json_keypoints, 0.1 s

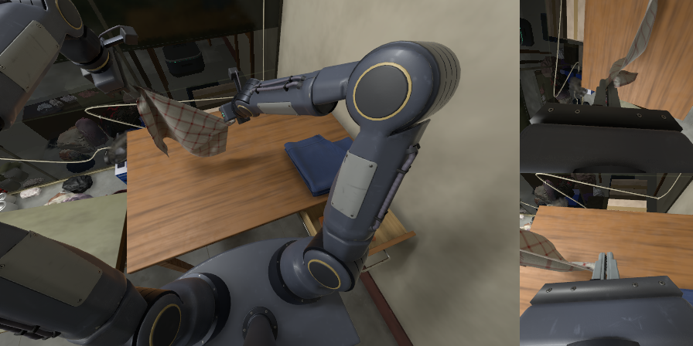R 586 -86 1048, 68 17 -71, 25 -97 0, 3. L 589 170 1182, 41 -10 -91, -91 -11 -40, 2. Base. Head -17 57. Camera 40 -20 1504, 51 -16 -84, -30 -96 0
{"right": {"points": [504.2, -107.1, 1133.3, 582.9, -75.2, 1047.8, 588.6, -97.1, 1047.8]}, "left": {"points": [540.4, 182.4, 1291.2, 579.2, 168.6, 1177.9, 599.2, 171.0, 1186.6]}, "base": [0.0, 0.0, 0.000], "head": [-0.300, 1.001]}

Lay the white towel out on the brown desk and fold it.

{"right": {"points": [503.9, -97.8, 1116.1, 581.8, -60.0, 1032.1, 589.3, -83.2, 1032.2]}, "left": {"points": [537.2, 174.0, 1306.2, 586.3, 161.8, 1197.0, 603.8, 164.1, 1206.4]}, "base": [-0.1, 0.0, 0.000]}
